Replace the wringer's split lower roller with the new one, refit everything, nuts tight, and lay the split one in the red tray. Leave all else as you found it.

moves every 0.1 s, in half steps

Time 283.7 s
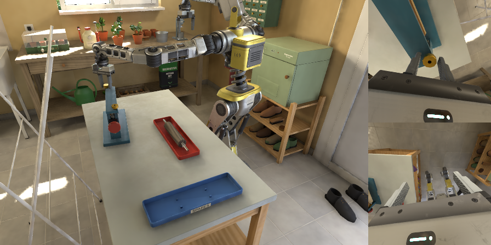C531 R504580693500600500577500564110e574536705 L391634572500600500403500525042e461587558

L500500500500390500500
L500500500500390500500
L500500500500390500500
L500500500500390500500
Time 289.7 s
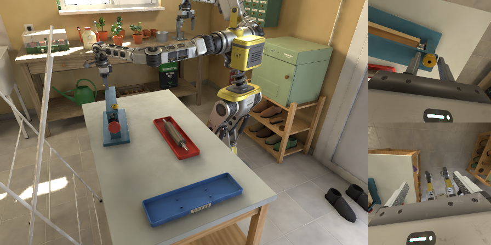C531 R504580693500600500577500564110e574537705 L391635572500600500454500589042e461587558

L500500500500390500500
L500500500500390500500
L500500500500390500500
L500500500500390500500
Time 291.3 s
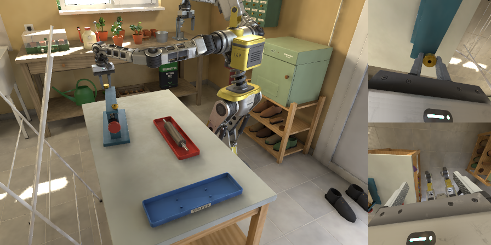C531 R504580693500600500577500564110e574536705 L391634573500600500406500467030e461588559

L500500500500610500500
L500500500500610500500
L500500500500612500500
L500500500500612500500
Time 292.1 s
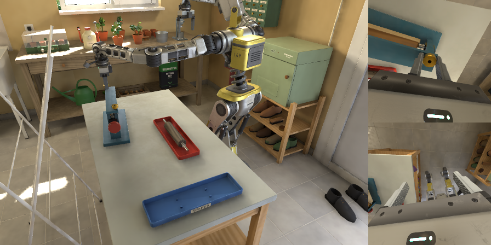C531 R504580693500600500577500564110e574537705 L391634572500600500476500597030e461587558

L500500500500612500500
L500500500500610500500
L500500500502610499500
L500500500502610499500
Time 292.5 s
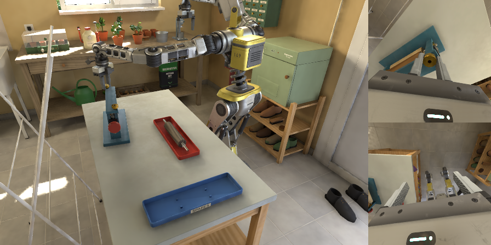C531 R504580693500600500577500564110e574537705 L391635572500600500556500583030e461587558

L500500500500610500500e499494498
L500500500500612500500
L500500500500612500500
L500500500500610500500
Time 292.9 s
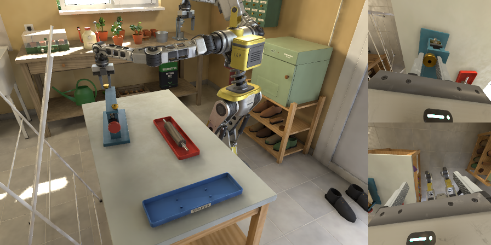C531 R504580693500600500577500564110e574536705 L391635572500600500599500513030e461586558

L500500500500610500500
L500500500500610500500
L500500500500610500500
L500500500500612500500
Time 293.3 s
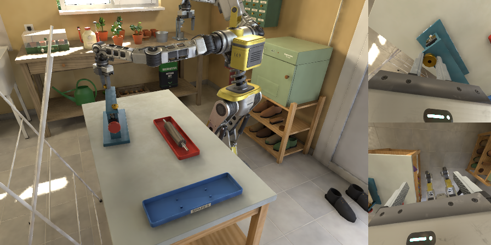C531 R504580693500600500577500564110e574536705 L391635572500600500576500436030e461586558

L500500500499612498500
L500500500499610498500
L500500500500602500500
L500500500500564500500e500494497
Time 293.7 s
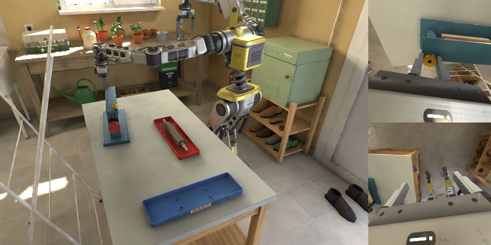C531 R504580693500600500577500564110e574536705 L391635572500600500505500400030e461586558

L500500500500524500500
hold
hold
L500500500500500500512
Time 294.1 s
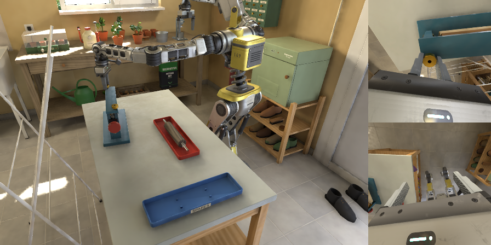C531 R504580693500600500577500564110e574537705 L391635572500600500495500400030e461585558

L500500500500494500500
L500500500500456500500
L500500500500414500500
L500500500500394500500
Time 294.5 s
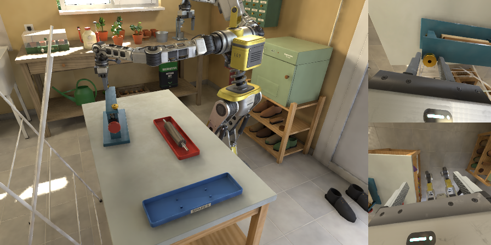C531 R504580693500600500577500564110e574537705 L391635572500600500527500404042e461586558

L500500500500390500500
L500500500500390500500
L500500500500390500500
L500500500499390498500
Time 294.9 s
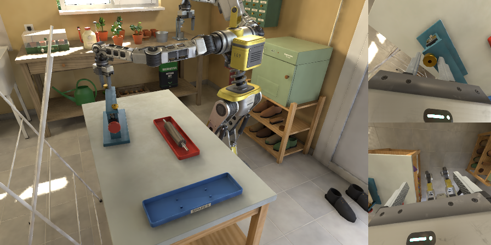C531 R504580693500600500577500564110e574537705 L391635572500600500590500455042e461586558

L500500500499388498500
L501500502500388500500e500494497
L500502500500390500500
L500500500500390500500
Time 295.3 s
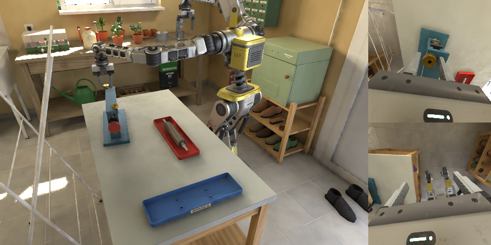C531 R504580693500600500577500564110e574536705 L391635572500600500593500537042e461586558

L500500500500390500500
L500500500500390500500
L502500499500390500500
L501500502500390500500
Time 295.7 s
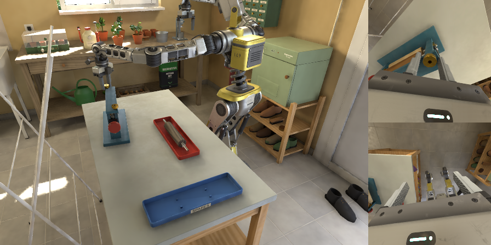C531 R504580693500600500577500564110e574536705 L391635572500600500535500594042e461586558

L500500500500390500500
L500500500500390500500
L500500500500388500500
L498500501500388500500
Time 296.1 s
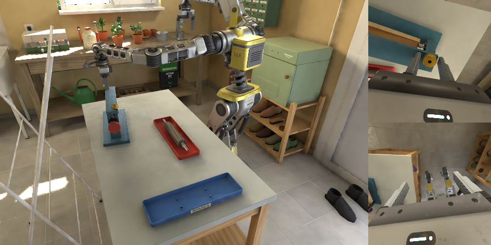C531 R504580693500600500577500564110e574536705 L391635572500600500453500589042e461587558

L500500500500390500500e500496497
L500500500500390500500
L500500500500390500500
L500502500500390500500
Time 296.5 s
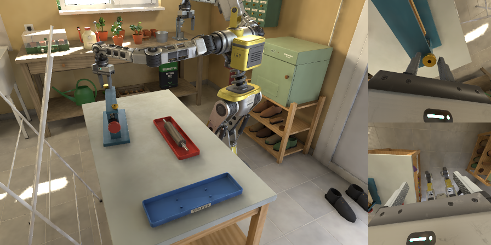C531 R504580693500600500577500564110e574537705 L391635573500600500403500525042e461587558

L500500500500390500500
L500498500500390500500
L500500500500390500500
L500502500500388500500
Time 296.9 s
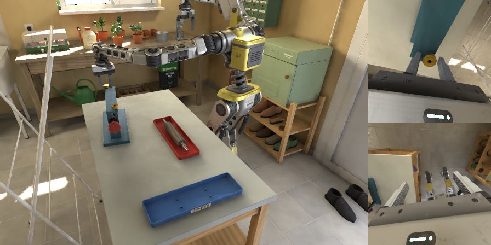C531 R504580693500600500577500564110e574537705 L391635573500600500417500445042e461588558

L500500500500396500460e497496500
L500498500500434500460
L499500498498480501466
L500500500500536500500
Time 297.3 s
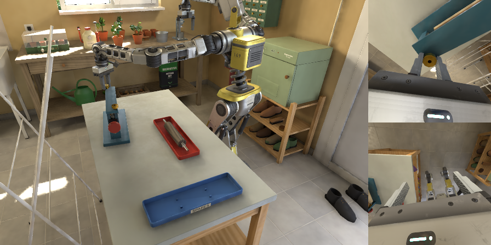C531 R504580693500600500577500564110e574537705 L391635573500600500453500412030e461587558

L500500500500578500500
L500500500500596500500
L500500500500600500500
L500500500500600500500
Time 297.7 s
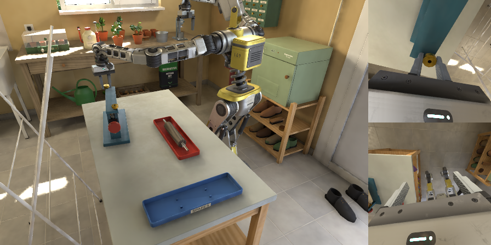C531 R504580693500600500577500564110e574537705 L391635573500600500409500459030e461587558

L500500500500598500500
L500500500500598500500
L499500498500592500500
L499500498500558500500
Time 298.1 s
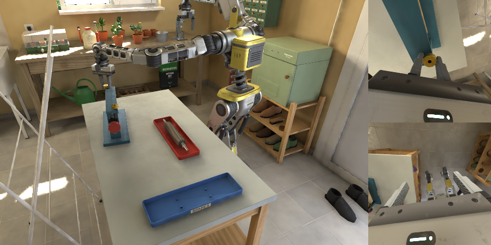C531 R504580693500600500577500564110e574537705 L391635573500600500405500530030e461587558

L499500498500522500500
hold
hold
L499500498500530500500
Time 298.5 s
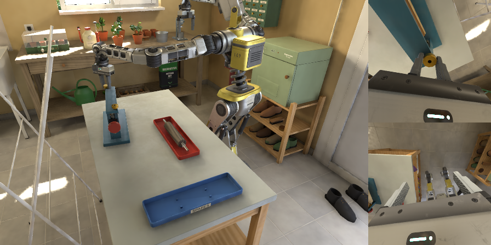C531 R504580693500600500577500564110e574537705 L391635573500600500408500540030e461587558

L499500498500564500500
L499500498500576500500
L499500498500578500500
L499500498500578500500
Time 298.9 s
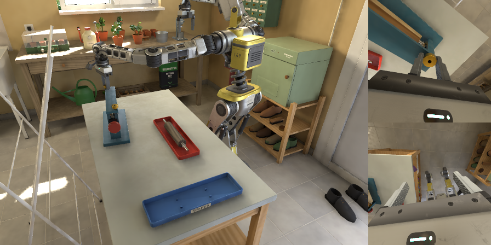C531 R504580693500600500577500564110e574537705 L391635573500600500441500581030e461587558

L499500498500578500500e497492500
L497500500500578500500
L497500500500578500500
L498500501500578500500
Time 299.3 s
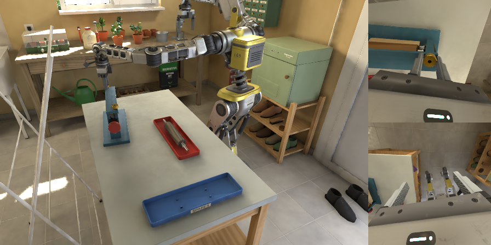C531 R504580693500600500577500564110e574537705 L391635572500600500495500600030e461586558

L498500501500574500500
L498498501500558500500
L498498501500540500500
L500500500500500500500
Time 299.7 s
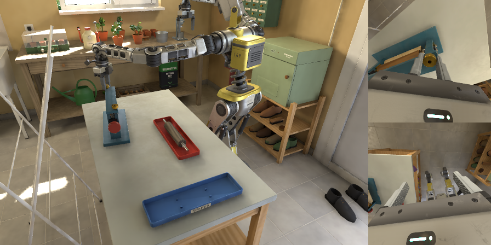C531 R504580693500600500577500564110e574537705 L391635572500600500536500593031e461586558

hold
hold
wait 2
L500500500500502500500
L500500500500524500500
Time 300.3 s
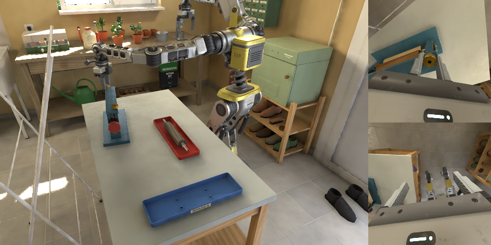C531 R504580693500600500577500564110e574537705 L391635572500600500532500595030e461586558

L500500500500548500500
L500500500500562500500
L500500500500564500500
L500500500500562500500
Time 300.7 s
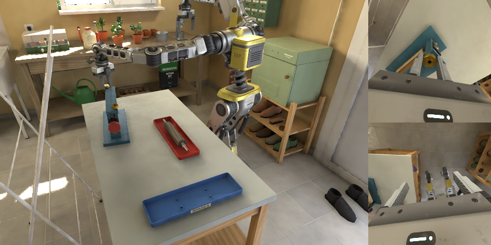C531 R504580693500600500577500564110e574537705 L391635572500600500566500575032e461586558

L500500500500558500500
L500500500500536500500
hold
hold
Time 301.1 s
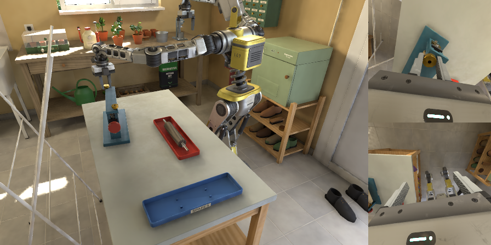C531 R504580693500600500577500564110e574537705 L391635572500600500583500556030e461587558

L500500500500504500516
hold
hold
hold
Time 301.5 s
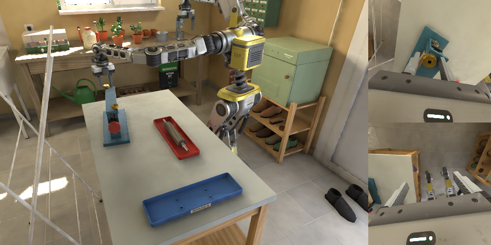C531 R504580693500600500577500564110e574537705 L391635573500600500583500555046e461587558

hold
hold
L500486500
L500472497
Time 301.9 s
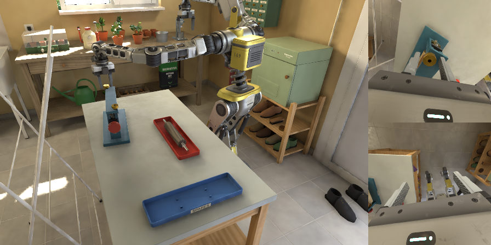C531 R504580693500600500577500564110e574537705 L391633572500600500584500555046e461586558

L505464489500494500500
L512462475500486500500
L524464447500470500500
L533470423500456500500
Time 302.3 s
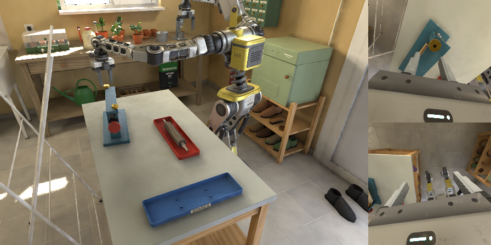C531 R504580693500600500577500564110e574537705 L394625564500600500573500568046e463583553

L538478412500446500500
L540484411500442500500
L538488412500440500500
L538492415500438500500e541466454
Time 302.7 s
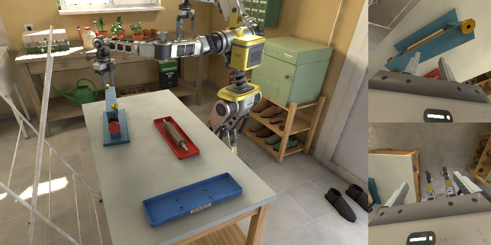C531 R504580693500600500577500564110e574537705 L403622544500600500537500593046e473574539

L536496416502438499500
L536498416502438499500
L538500412500438500500
L540504411500440500500
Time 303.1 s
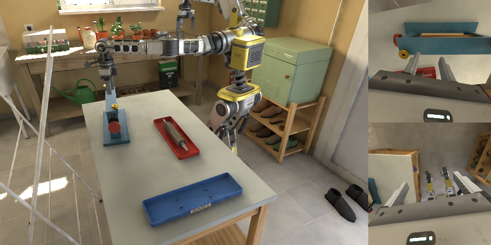C531 R504580693500600500577500564110e574537705 L411622525500600500490500599046e482568531

L538510412499446498500
L534516420499456498500
L522520445500472500500
L512520472500486500500
